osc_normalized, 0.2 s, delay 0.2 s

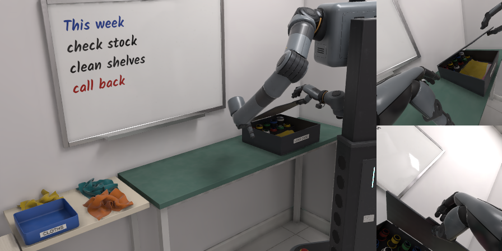R 336 110 262, 71 37 -60, 53 28 80, 20, tips 17 28 124, 25 65 124, 6 65 125, -14 65 121. L 210 399 165, 13 -38 -92, -99 1 -15, 96, tips 17 13 122, 29 -106 123, 6 -107 125, -18 -107 121. Base. Camera -1426 887 740, 95 -12 -30, -14 -99 -5

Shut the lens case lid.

[-0.057, -0.024, -0.132, 0.031, -0.053, 0.000, 0.61, 0.000, 0.000, 0.000, 0.000, 0.000, 0.000, 0.000, 0.000, 0.000, 0.000, 0.000, 0.000, 0.000, 0.000, 0.000, 0.000, 0.000, 0.000, -1.00, 0.000, 0.000, 0.000, 0.000, 0.000, 0.000, 0.000, 0.000, 0.000, 0.000, 0.000, 0.000, 0.000, 0.000, 0.000]
